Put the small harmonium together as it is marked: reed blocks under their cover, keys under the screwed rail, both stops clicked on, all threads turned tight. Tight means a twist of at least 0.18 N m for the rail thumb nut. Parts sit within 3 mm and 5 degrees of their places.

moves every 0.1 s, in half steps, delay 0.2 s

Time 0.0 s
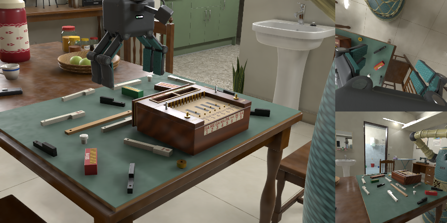C521 R482553426501600500432500427112e561485516

hold
B505500500
B517500500
B533500500
B545500500
B551500500
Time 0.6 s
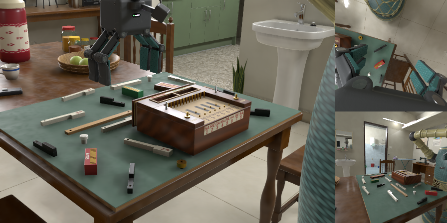C521 R479552429500600500432500427112e559485518

B549500500
B542500500
B528500500
B513500500
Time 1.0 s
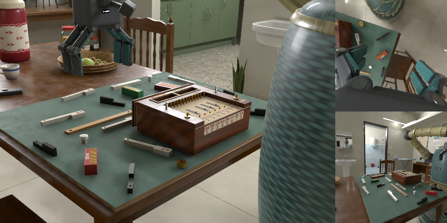C521 R465553443501600500432500427112e544485532

hold
hold
hold
R498502503500500500460
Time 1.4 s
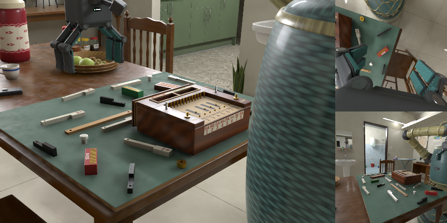C521 R461553447500600500432500427112e539485537

R501498503500500500460
R498504506500502500460
R491536521500512500460
R488570533500522500480
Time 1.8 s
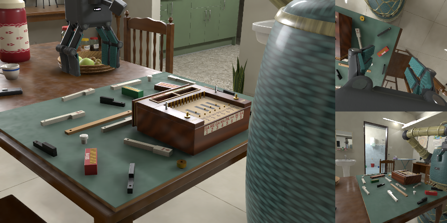C521 R460553448500600500431500427075e539485537

R486596544500534500500
R484610547500544500500
R483616549499546502500
R485616550501548503500
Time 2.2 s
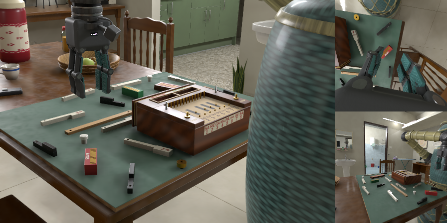C521 R458569455501600500418501442048e539489540

R487600542502546501500
R488580533500542500500
R491558521500528500500
R497534512502514501500
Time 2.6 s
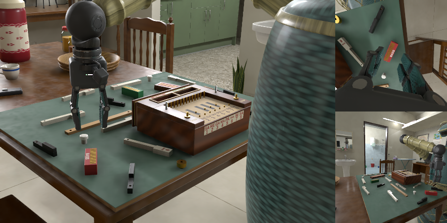C521 R455592465501600500404500474048e537497544

R500514504
hold
hold
R500510500
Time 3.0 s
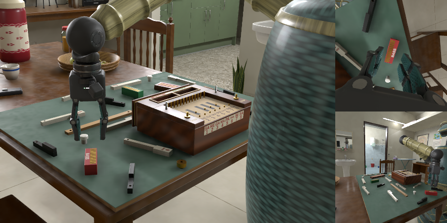C521 R454599467500600500401500483048e535500545

R501522498499498502500
R501540498
R500552500
R499554497500498500500
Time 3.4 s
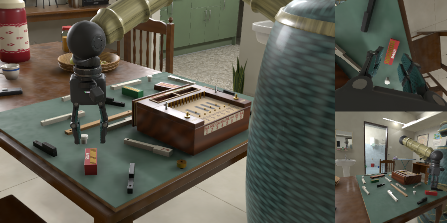C521 R454602467499600500402499483047e535501545

R499546497
R500530500500500500500
R500516500
R500506500
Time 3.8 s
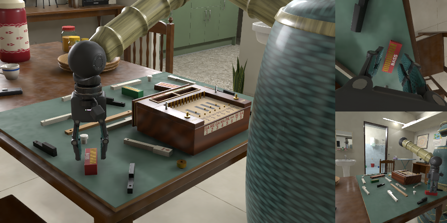C521 R454613467500600500402500482048e531507545

hold
R500500500500500500475
hold
hold
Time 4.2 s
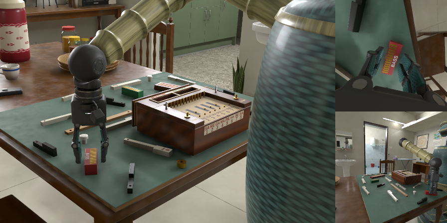C521 R454614467500600500402500482048e531508545

hold
hold
hold
R500486500500500500504
R502470501500502500500
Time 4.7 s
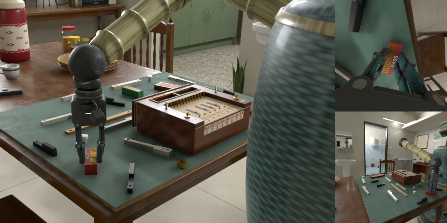C521 R454614467500600500402500482029e531508545

R504450505500510500500
R510440511500522500500
R518442524501542498500
R527452536499560497500
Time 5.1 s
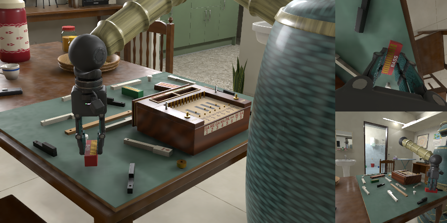C521 R454609467500600500401500485029e533504545

R535464546499580494500
R538472553499596494500e555446507
R538478553500606496500
R538478553499610497500
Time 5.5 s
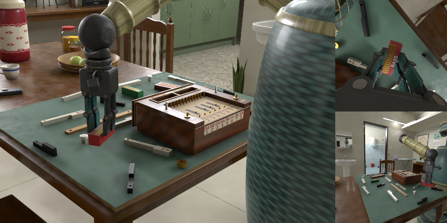C521 R461598476502600499407502536029e543495548

R538478555498608496500
R539480554495606497500
R539480554497610498500
R539478554497610498500e567442488
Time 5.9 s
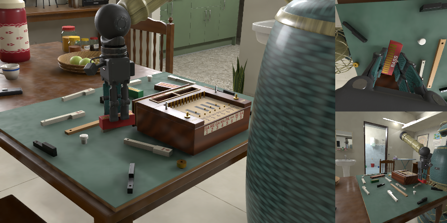C521 R469593488503600496462505592029e556484549

R539478554497608498500e566442483
R536478554496608500500e566444478
R538480553496608500500e564442470
R539478554497610501500e561438461
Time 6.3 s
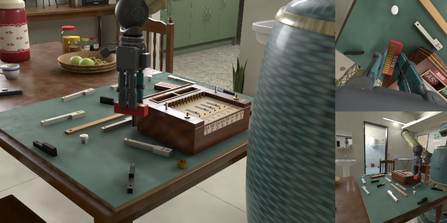C521 R477589499499600492541508591029e571472547

R539478554497610501500e556432450
R536478554496608502500e547430438
R536478554498608503500e539430425
R538478555501606503500e532434421
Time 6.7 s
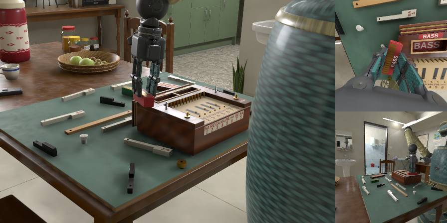C521 R486585511491599493594510532029e584459540

R539480554501598503500e534454443
R539484554501588503500e540476475
R540492556499570502500e533486486
R536504552500548500500e516486482
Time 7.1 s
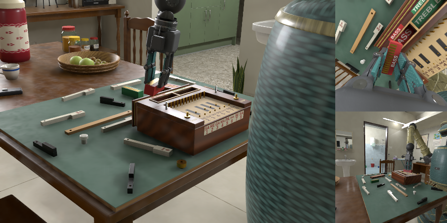C521 R493581521487599500593512466029e593447526

R524514532501528498500e498490484
R510520514503512499500e487496491
R502514504e489498495
R500504500500500500500
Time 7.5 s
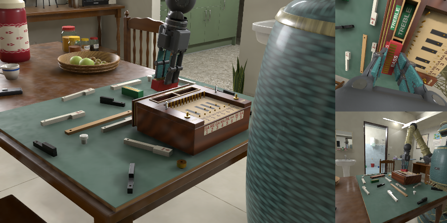C521 R500582531487599505572513432029e597444523

hold
R500498500500500500500
R500500500
R499504497
R500508496
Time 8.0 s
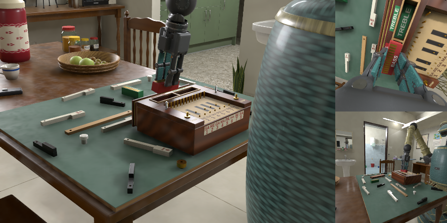C521 R500584532487599505572513432029e596444523

R500508496
R499508497
R499508497498500499500
R500510496
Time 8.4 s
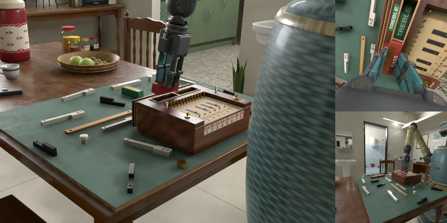C521 R501585531487599506572513432029e595444523

R500510496
R500508496
R499508497
R500508500
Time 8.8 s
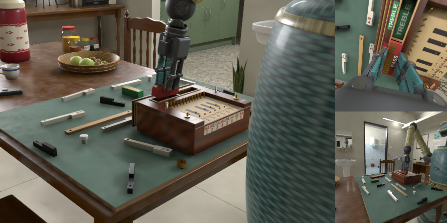C521 R501587531487599505572512432029e593445523

R503504499
R506502499
R504502500499500497500
R500504500499500494500
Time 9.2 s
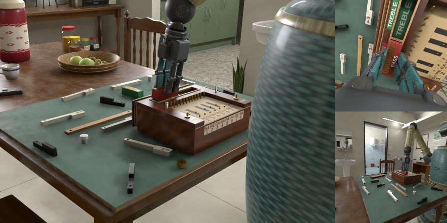C521 R501589531487599505572512432029e592445523

R498506499497500493500
R498506499496500495500
R497506501495500492500
R497506501495500490500
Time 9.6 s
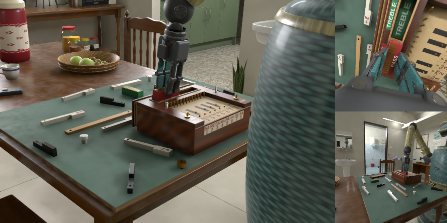C521 R501590531490599504572510432029e591446524

R496508500494500487500
R496508500495500490500
R496508500497500493500
R498508499
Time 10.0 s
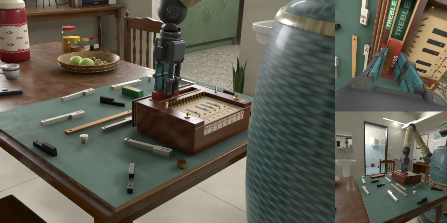C521 R500591531498600500573502431029e588449528

R500508500
R500508500
hold
R500500500500500500510
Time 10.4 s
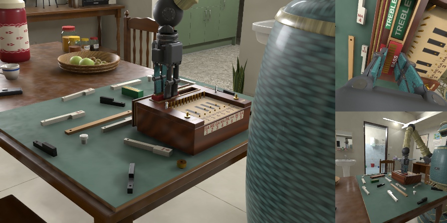C521 R500593531501600499573499431029e585451530

R500500500500500500509
hold
hold
hold
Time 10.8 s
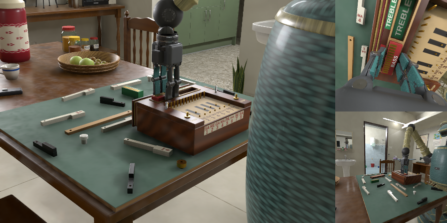C521 R500594531501600499573499431039e585451530

hold
R500496500
R500486500
R498474503500498500500
R489466521500490500500
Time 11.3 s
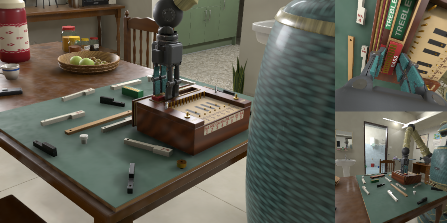C521 R500593531501600499573498431039e585451530

R479468548500478500509
R465490580500460500500
R454514601500442500500
R450526611500432500500
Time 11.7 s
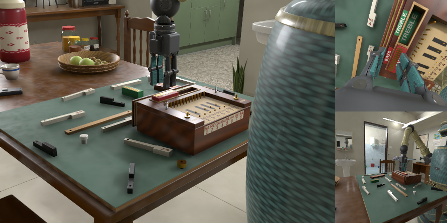C521 R496587538501600499581499441043e590452533

R449528612502428501500
R449528612502428501500
R448528611502428501500
R448528611503428502500
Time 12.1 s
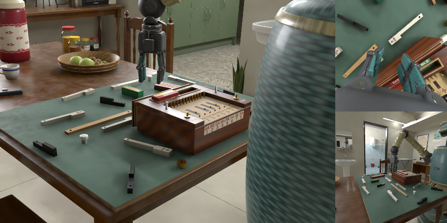C521 R486592562501600499599499487047e588469551

R449526612503428502500
R449526610502426501500e462580537
R449530605502428501500
R456532591503438502500
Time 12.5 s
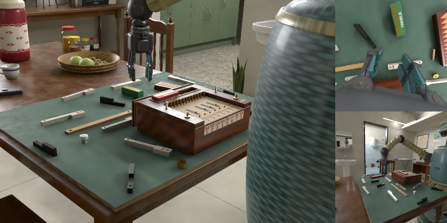C521 R475597586501600499592499539047e583488563

R465532573503450502500
R477528543502468501500
R486524517502484501500
R495512504
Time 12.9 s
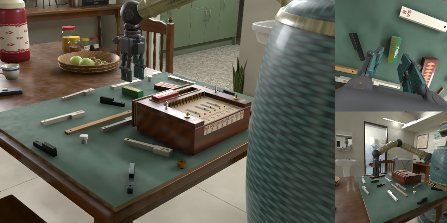C521 R467604605501600499568500573048e575504569

hold
R498498499
hold
hold
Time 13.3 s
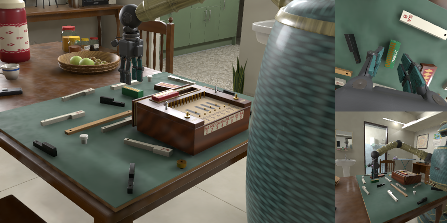C521 R466607606501600499565500576048e573507570

hold
hold
R499498497
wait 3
R502510501500496500500
R506520502500494500500
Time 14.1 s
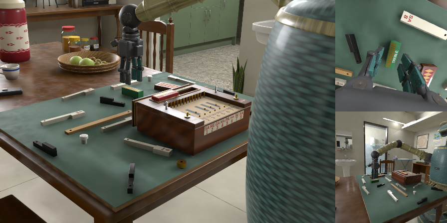C521 R466607606500600500565500576048e573507570

R506532502500494500500
R504538500
R501532498
R500518500
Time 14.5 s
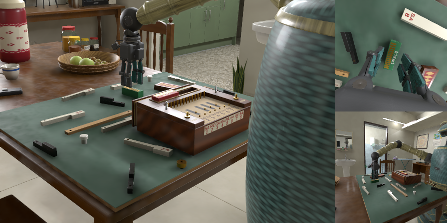C521 R467611606500600500562500578047e573509571

R500506500
hold
R498500499500500500475
R498498499
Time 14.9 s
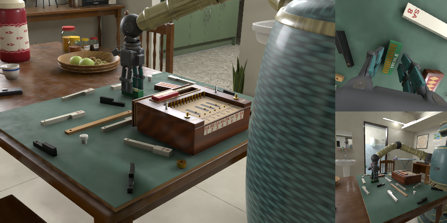C521 R467616606500600500562500578048e573512571

hold
hold
hold
hold
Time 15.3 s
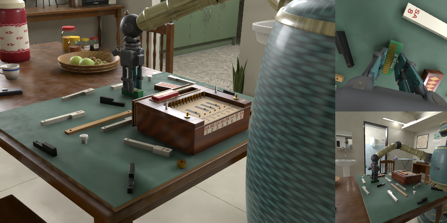C521 R467616606500600499562500578029e572512571

R501484498500500500504
R502468497
R510446488500510500500
R524432470497524501500
R547434445496542502500
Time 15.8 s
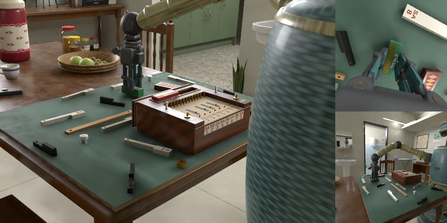C521 R467613606500600499562500578029e573510571

R567448422496558502500e576420482
R577454409493568503500e582416476
R578454408493574503500
R578456408495574504500
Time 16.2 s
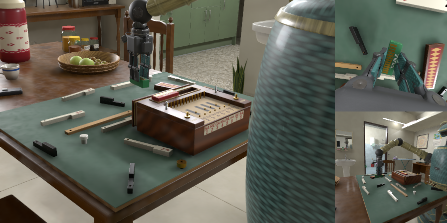C521 R475601598499600499578502562029e585496568

R581456407495574504500
R579456406495574504500
R578456408497574505500
R577460409498574506500
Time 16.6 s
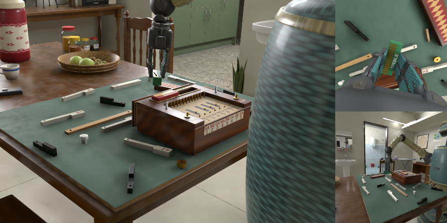C521 R493591576493600498600507506029e604478561

R576466411498572506500
R566488423498564503500
R552512441499552502500
R529526466500532500500
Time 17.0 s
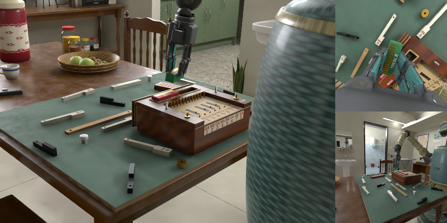C521 R510582556488599503588512454029e618460545

R510526488500514500500
R502516497
R500506500500502500500
hold
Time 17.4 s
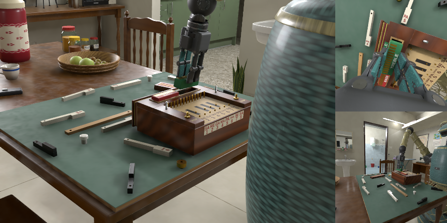C521 R517586548488599506573513432029e616452536

hold
hold
hold
hold
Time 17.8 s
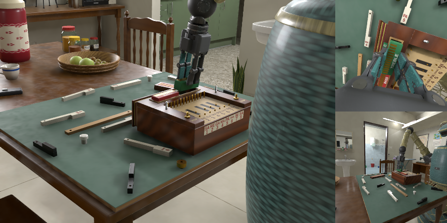C521 R517587548488599506572513432029e616452536

hold
R499500502
hold
hold
hold
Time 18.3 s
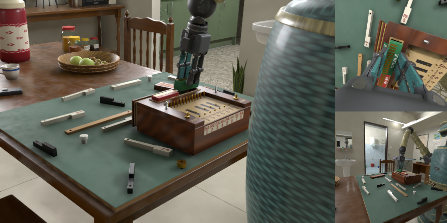C521 R517587548488599506572513432029e615452536

R499500497
R500504496
R500506496
R499508497
R500506500
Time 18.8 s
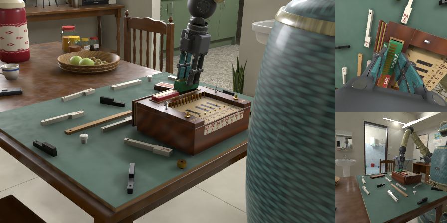C521 R517588548488599506572513432029e615452536

R504502500
R504500500498500499500
R501502498498500496500
R498506499
